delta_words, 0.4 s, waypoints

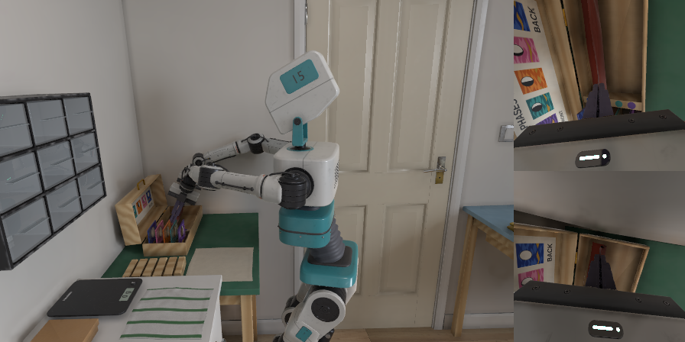R -408 611 1623, -42 90 8, 91 42 3, 2. L -407 612 1423, -45 89 6, 89 45 3, 2. Base. Camera 700, -1 27 96, 100 3 0

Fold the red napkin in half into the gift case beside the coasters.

R right 31 down 34 cw 1 tipright 8 close 2 L right 31 down 34 away 1 tipright 8 close 2 B500500500
